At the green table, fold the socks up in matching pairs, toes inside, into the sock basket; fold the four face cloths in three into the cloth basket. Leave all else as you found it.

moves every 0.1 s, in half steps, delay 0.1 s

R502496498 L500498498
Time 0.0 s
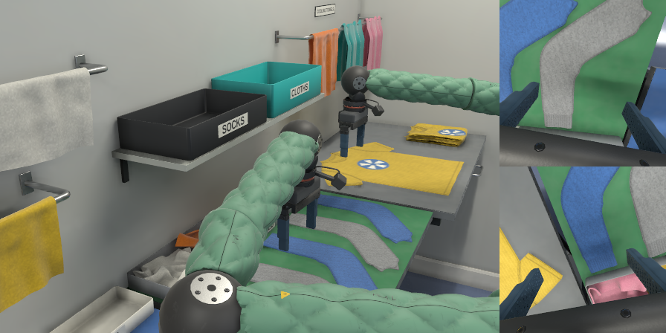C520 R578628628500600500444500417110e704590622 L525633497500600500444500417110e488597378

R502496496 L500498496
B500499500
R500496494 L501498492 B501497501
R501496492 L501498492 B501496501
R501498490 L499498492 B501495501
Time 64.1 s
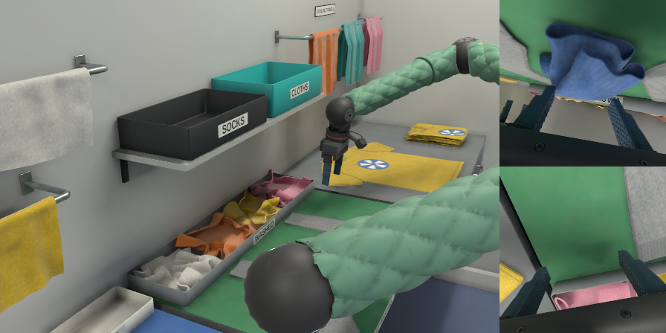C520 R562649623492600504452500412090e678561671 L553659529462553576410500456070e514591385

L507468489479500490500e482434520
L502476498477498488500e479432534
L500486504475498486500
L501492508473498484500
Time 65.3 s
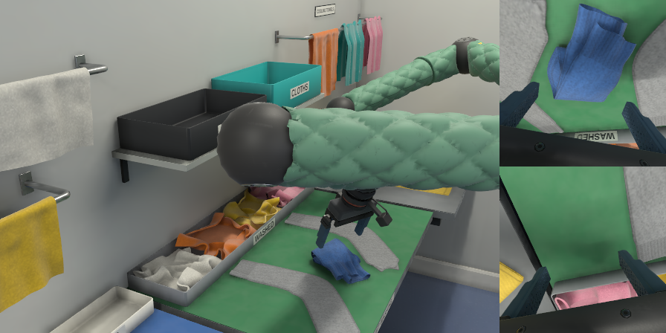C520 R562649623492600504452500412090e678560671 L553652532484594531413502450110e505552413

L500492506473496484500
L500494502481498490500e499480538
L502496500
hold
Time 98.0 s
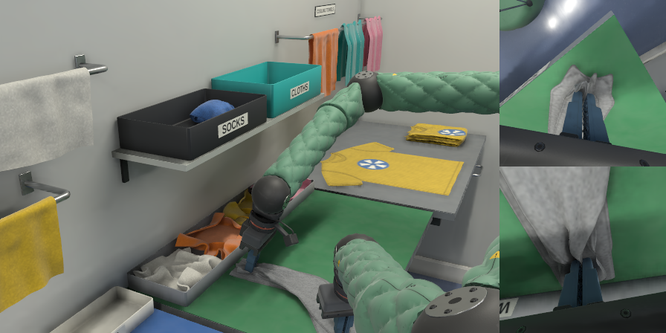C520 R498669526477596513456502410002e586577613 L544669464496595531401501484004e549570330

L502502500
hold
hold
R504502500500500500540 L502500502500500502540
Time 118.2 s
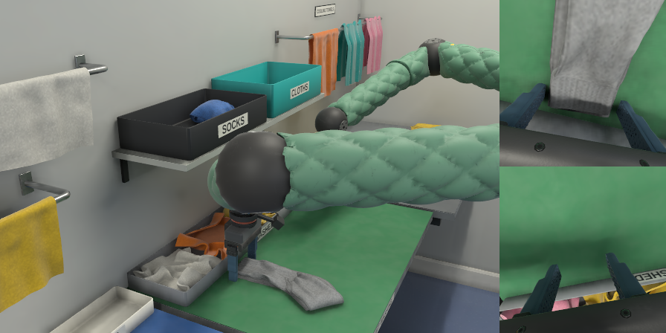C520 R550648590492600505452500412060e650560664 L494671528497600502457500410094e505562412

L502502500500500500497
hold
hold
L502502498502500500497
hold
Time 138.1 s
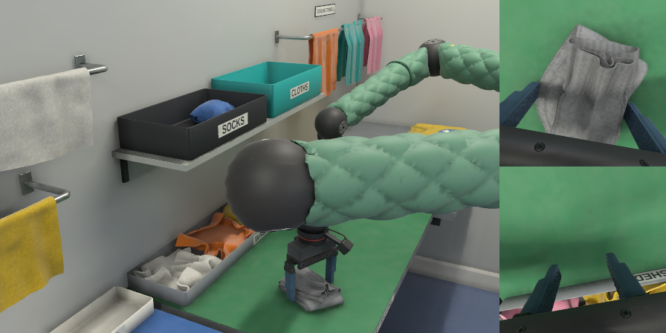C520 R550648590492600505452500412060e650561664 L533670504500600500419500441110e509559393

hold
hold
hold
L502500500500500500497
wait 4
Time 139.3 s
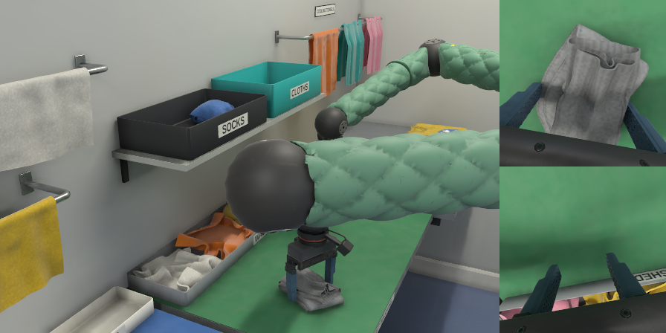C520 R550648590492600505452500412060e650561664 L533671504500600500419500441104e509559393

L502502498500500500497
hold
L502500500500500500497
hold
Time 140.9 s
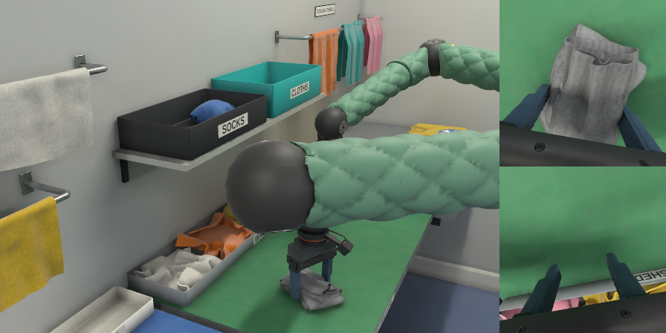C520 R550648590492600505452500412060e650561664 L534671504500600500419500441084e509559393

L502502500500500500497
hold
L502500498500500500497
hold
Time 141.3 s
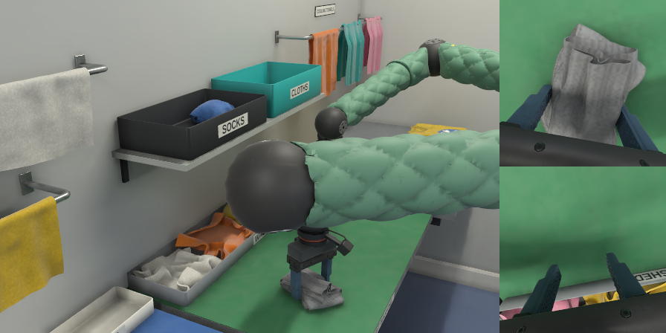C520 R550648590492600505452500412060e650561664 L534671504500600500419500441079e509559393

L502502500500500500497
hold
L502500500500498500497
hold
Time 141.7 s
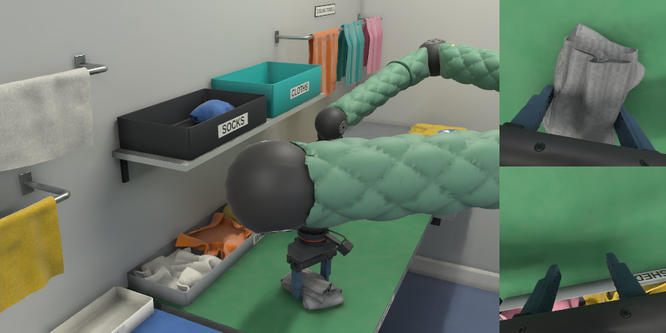C520 R550648590492600505452500412060e650561664 L534671504500600500419500441074e509559393

L502502498500500500497
hold
hold
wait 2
L502500498500500500497
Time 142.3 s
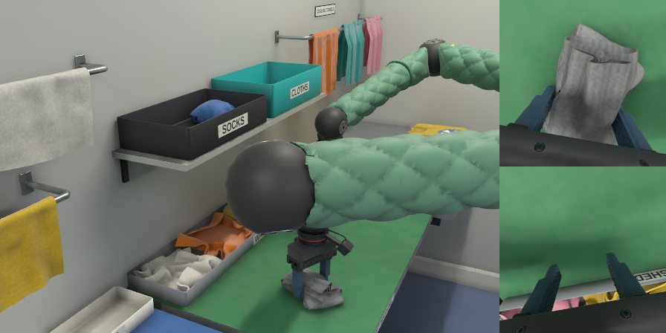C520 R550648590492600505452500412060e650561664 L534671504500600500419500441069e509559393

hold
L502502500500500500497
hold
L502500500500500500497
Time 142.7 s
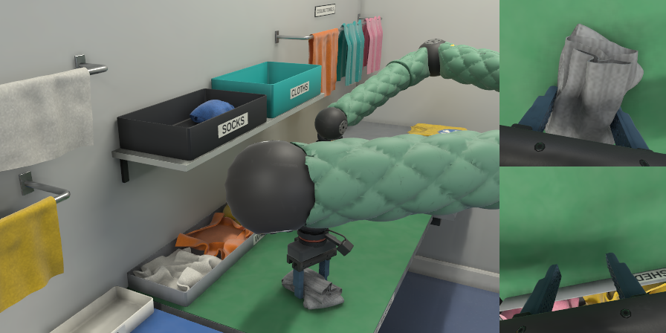C520 R550648590492600505452500412060e650561664 L534671504500600500419500441064e509559393

hold
L502502498500500500497
hold
L502500498500500500497
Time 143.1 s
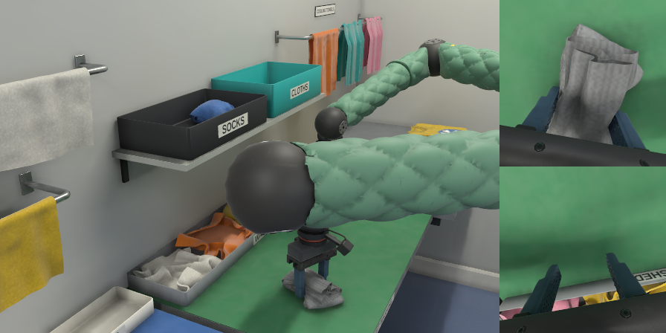C520 R550648590492600505452500412060e650561664 L534671504500600500419500441059e509559393

hold
L500502500500500500497
hold
L502500498500498500497
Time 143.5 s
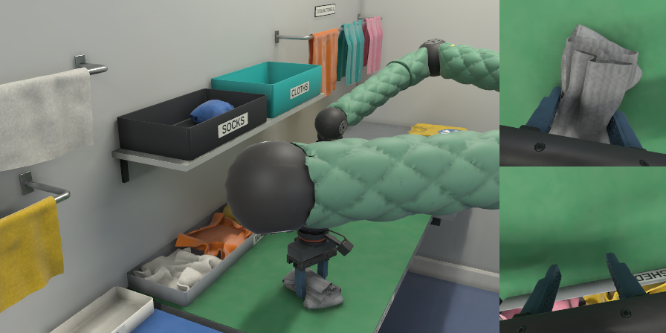C520 R550648590492600505452500412060e650561664 L534671504500600500419500441054e509560393

hold
L502502500500500500497
hold
L502500498500500500497
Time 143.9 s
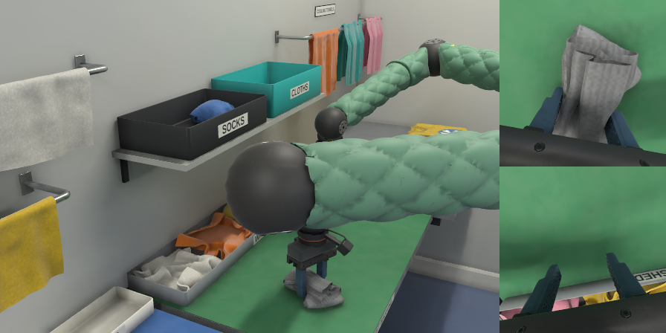C520 R550648590492600505452500412060e650561664 L534671504500600500419500441049e509560393

hold
L502502500500500502497
hold
L500502498500500500497
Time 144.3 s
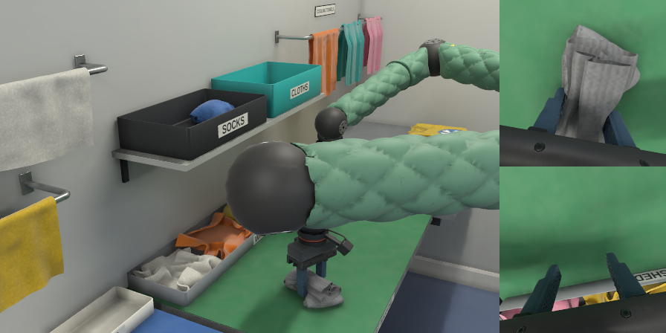C520 R550648590492600505452500412060e650561664 L534671504500600500419500441044e509560393

L500502498
L500502498500500500497
hold
L502502498500500500497
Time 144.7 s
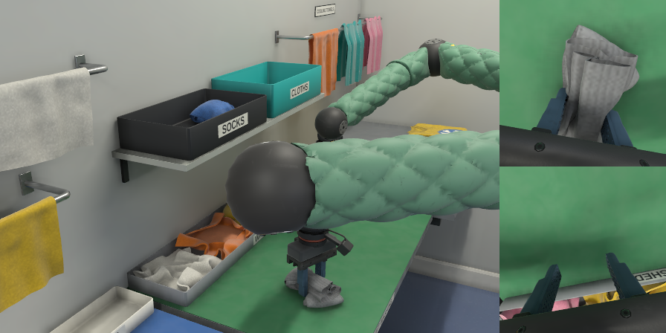C520 R550648590492600505452500412060e650561664 L534671504500600500419500441040e509560393

hold
L502502498500500502497
hold
L502502498500500500497
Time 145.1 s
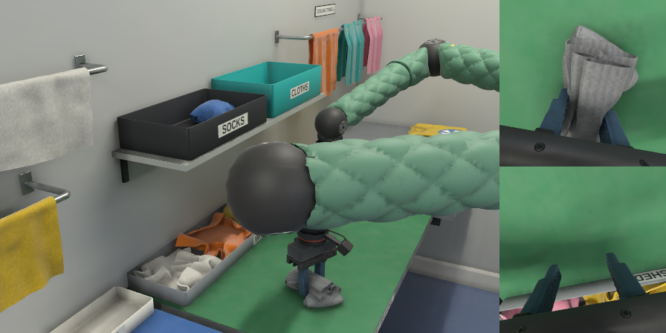C520 R550648590492600505452500412060e650561664 L534671504500600501419500441035e509560393

hold
L500502498500500500497
hold
L502502498498498500497
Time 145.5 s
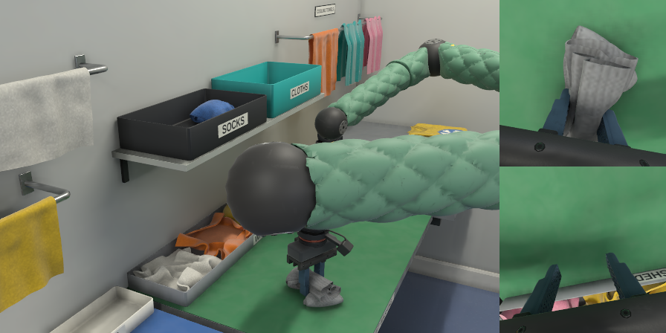C520 R550648590492600505452500412060e650561664 L534671504500600501419501441031e509560393

hold
L502502498500500500500
hold
hold
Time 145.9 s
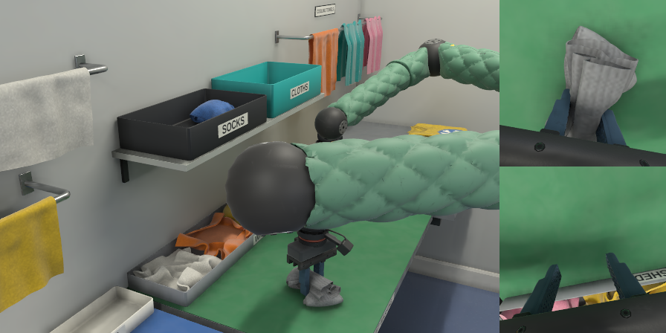C520 R550648590492600505452500412060e650561664 L534671504501600500419501441029e509560393

hold
hold
L500484498e499492510
L500468498e500482504
L502458500e502482500
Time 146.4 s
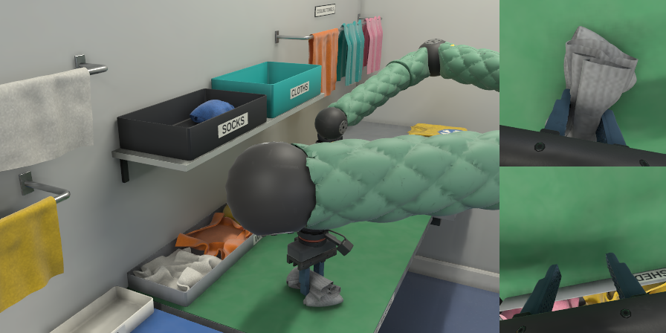C520 R550648590492600505452500412060e650561664 L534670503501600500419501441029e509559392

L504456500e502484498
L502450500e502478500
L498446498500498500500
L492436499500494500500
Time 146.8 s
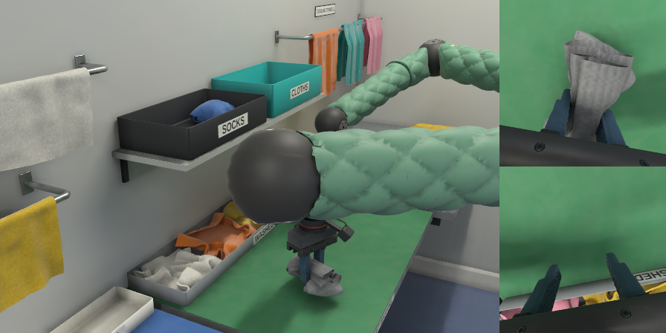C520 R550648590492600505452500412060e650561664 L533661503500600501419501441029e510554390

L484420499500492500500
L480408498498492500500e511460485
L480406498498492500500e511456485
L480402500500490500500e511462489
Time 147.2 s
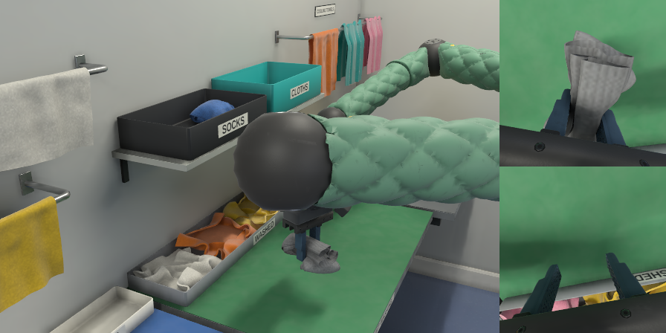C520 R550648590492600505452500412060e650561664 L530646503500600500422501437029e513547386

L480404500500490500500e511464487
L478402500500490500500e511464491
L478402498498490500500e511464489
L478402500500488500500e511464491
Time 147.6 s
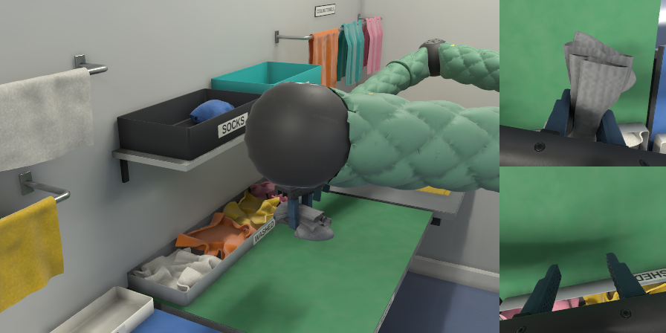C520 R550649590492600505452500412060e650561664 L525626503500600501427501432029e516538381

L480402500500488500500
L480402498500490500500
L480404498498490500500
L478406500498490500500e506468505
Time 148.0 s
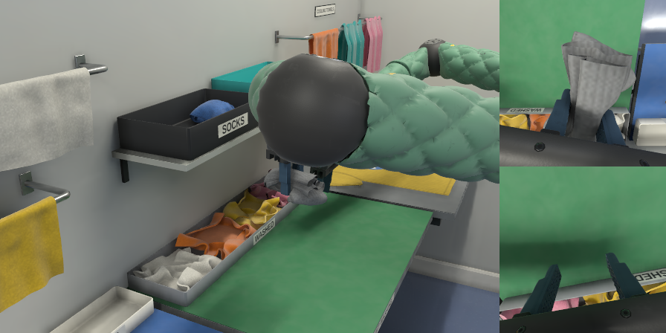C520 R550648590492600505452500412060e650561664 L520605503500600501433501426029e520531377

L478406502500490502500e509464507
L474406502502490504500e509466507
L472412502502488504500e507470509
L470414504502488504500
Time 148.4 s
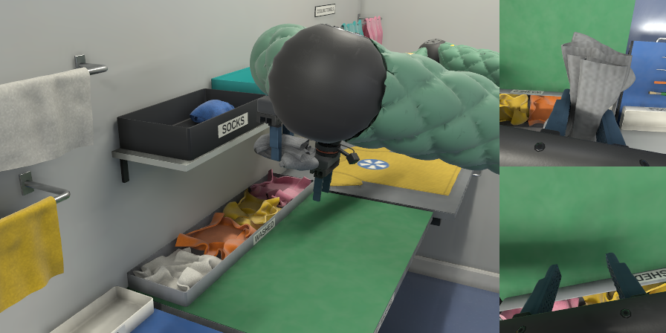C520 R550648590492600505452500412060e650561664 L515586503499600501438500421029e523524376

L468412505502488506500
L468414505502488506500
L468414505502488506500e503470518
L468414505502488506500e506466520
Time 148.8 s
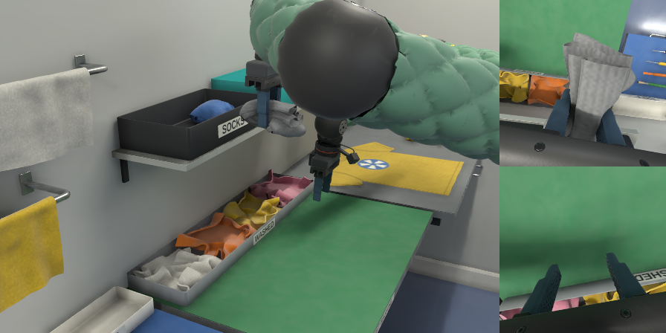C520 R550648590492600505452500412060e650561664 L508568504496600503445500416029e525518376

L472418506502488506500e504470520
L484446503e498486520
Le495496514
hold
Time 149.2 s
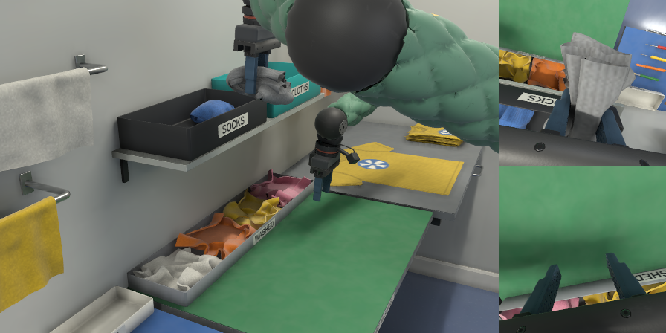C520 R550648590492600505452500412060e650561664 L502553505492600504452500412029e527512378

hold
hold
hold
hold
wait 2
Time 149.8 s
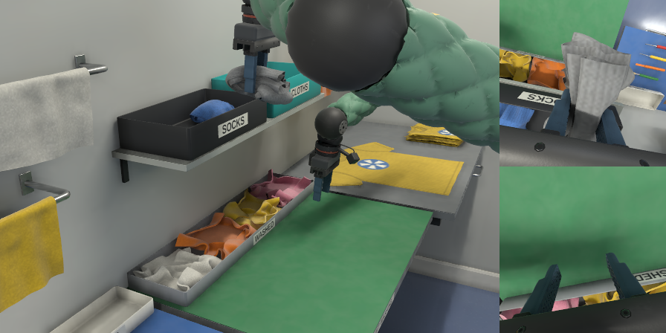C520 R550648590492600505452500412060e650561664 L502553504492600504452500412029e527512378

L475498512
L448498526
L433500534e476502554
L433498534500500500500e478498556
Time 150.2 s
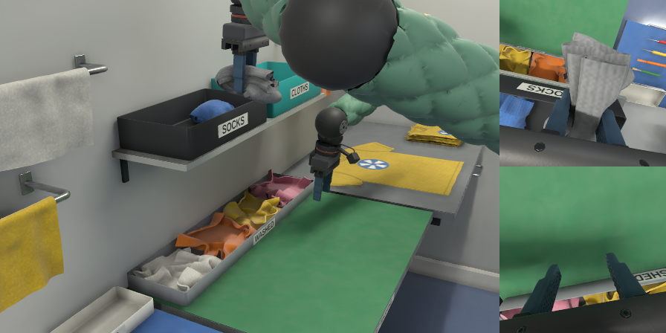C520 R550648590492600505452500412060e650561664 L495553508493600504452500412029e525512381

L432496532e477502556
L434496531500500500500e477502560
L436496529e479504560
L434498529e477508564
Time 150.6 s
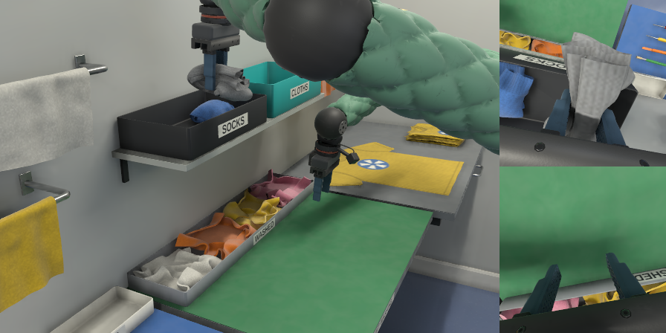C520 R550648590492600505452500412060e650561664 L480554515494600504452500412029e522511390

L436500529500500500500e477510564
L442506527e479510562
L454518522500500498500
L467528515498500498500
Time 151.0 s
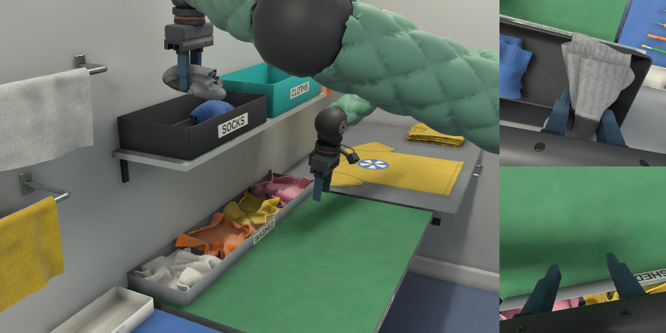C520 R550649590492600505452500412060e650561664 L466555521495600504452501412029e519512400

L475538510498500498500
L483542507498500498500
L490546503e484524527
L496548500500500498500e486524523
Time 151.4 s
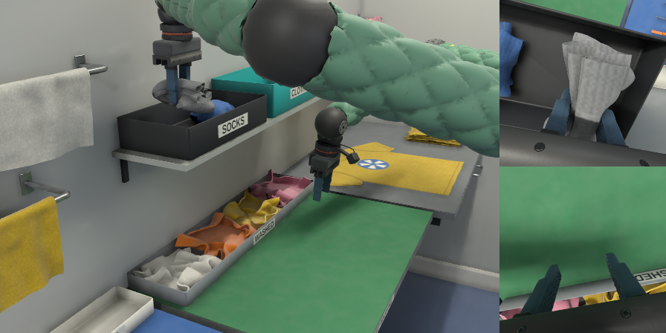C520 R550648590492600505452500412060e650561664 L461564523497600502452500412029e516516406

L500550498500500498500e486526519
L502552500498500498500
L504550500498500498500
L502546500
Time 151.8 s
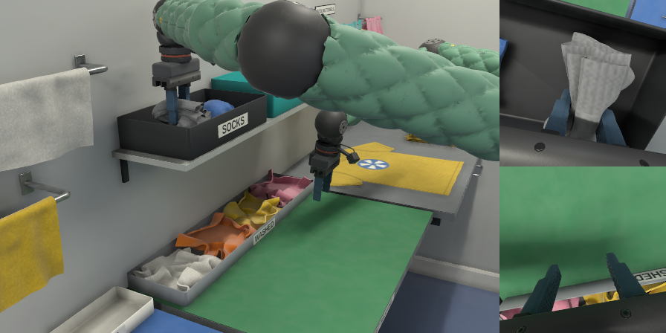C520 R550648590492600505452500412060e650560664 L461575523499600501452500412029e514520406

L502534498500498498500
L504526500
L504518500
L504514500e493510519
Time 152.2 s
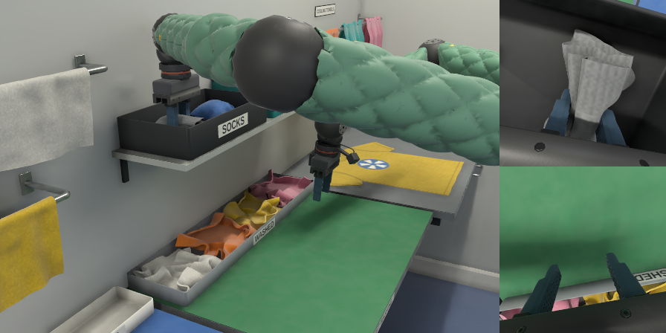C520 R550648590492600505452500412060e650561664 L460583523500600500452500412029e513524406

hold
hold
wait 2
L502502500500502500540
L502502500500502500540
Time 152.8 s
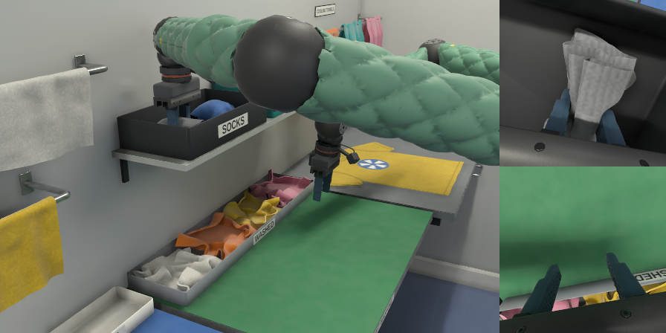C520 R550648590492600505452500412060e650561664 L461584523500600500452500412029e513524406

L502500500500500500540
L502500500500500500540
L504500500500500500540
L504500500500500500536
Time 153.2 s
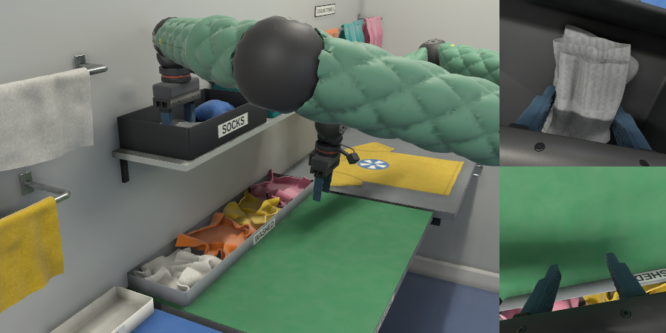C520 R550648590492600505452500412060e650561664 L460584523500600501452501412068e513524406

hold
hold
hold
hold
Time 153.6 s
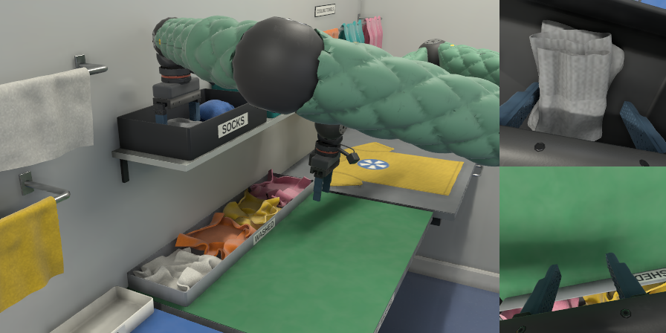C520 R550648590492600505452500412060e650561664 L461585523500600501452501412104e512524406

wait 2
L502474500
L502450498
L504436500e502480524
L504436500e504478524
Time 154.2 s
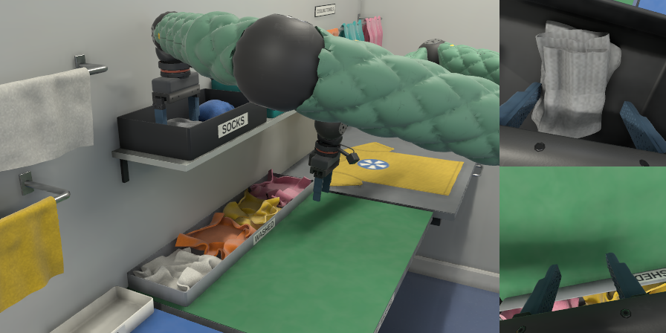C520 R550649590492600505452500412060e650561664 L460580523500600501452501412104e513523406

L506438498
L510438495500500502500
L518442495502500504500
L527444490502500506500
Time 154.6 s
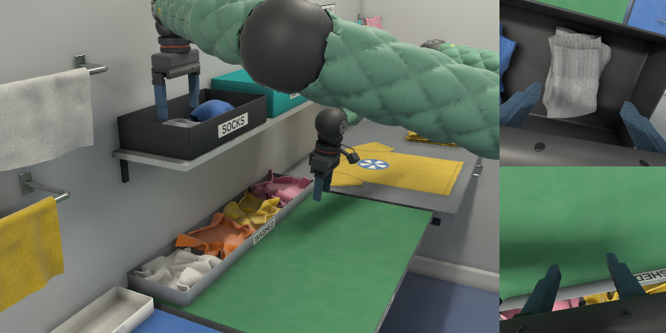C520 R550648590492600505452500412060e650561664 L461568523500600501452501412104e515518406

L537450485503500508500e509480489
L547456484503500508500e511480485
L561470481502500506500e510490477
L572488476502500502500e508500471
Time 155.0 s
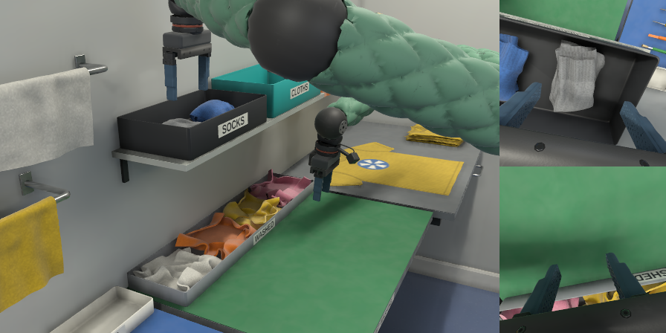C520 R550648590492600505452500412060e650560664 L468557520495600503452500412104e518513400

L580498475e508502469
L588502473500500500500e509504467
L590504473e510504469
L592504472502500500500e510506469
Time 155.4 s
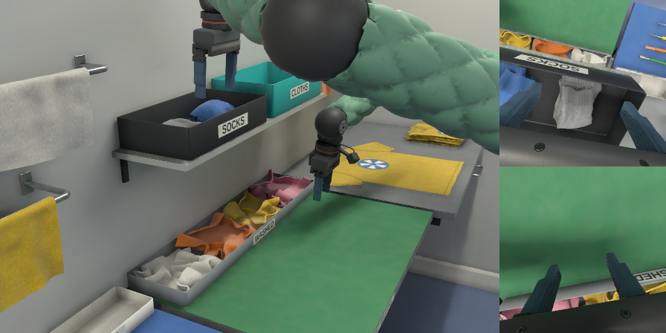C520 R550648590492600505452500412060e650561664 L484557515493600504452500412104e521512391

L588504475e508504473
L582504475500500500500
L553500486
L522500494
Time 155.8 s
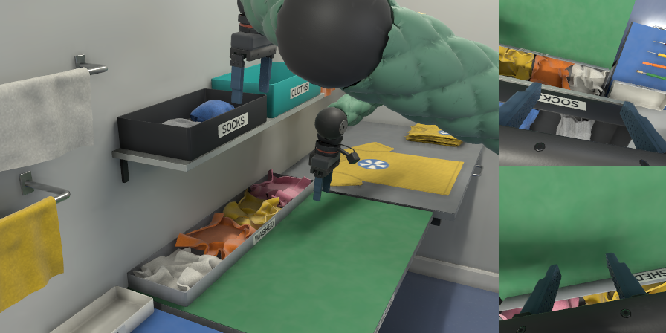C520 R550648590492600505452500412060e650561664 L502558510492600505452500412104e525512382

hold
hold
L502496500
hold
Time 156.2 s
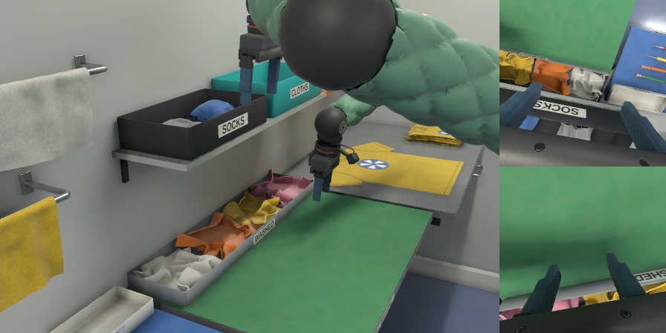C520 R550649590492600505452500412060e650561664 L504559509493600504452500412104e525512381

L504494500
L504494500
hold
hold
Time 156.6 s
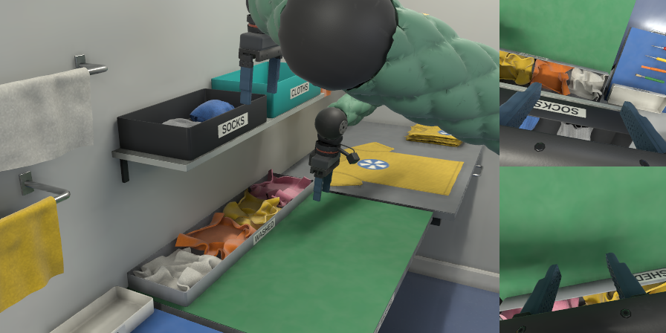C520 R550648590492600505452500412060e650561664 L504558509493600504452500412104e525512381

hold
R489494489500500504494 L506534500502500504460
R474490476502500506500 L508570499504500506460e488528501
R465488471505500508500 L508588497505500508460
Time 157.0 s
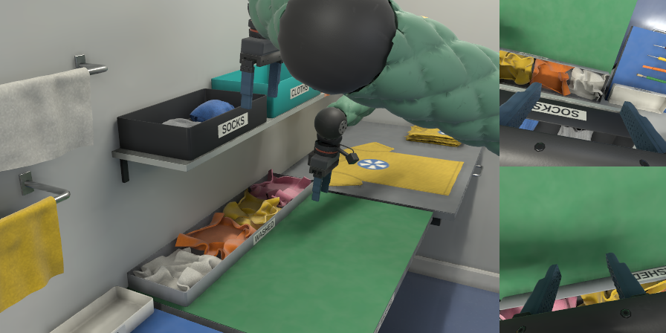C520 R548648588490599505452500412059e649561663 L505563509491599505452500412101e525513380

R465486471505500508496 L508582497505500508460
R465486471505500508500 L510586499505500508500
R467488471505500508500 L510584501505500508500e484532505
R468488473503500508500 L508586501505500508500e485530509
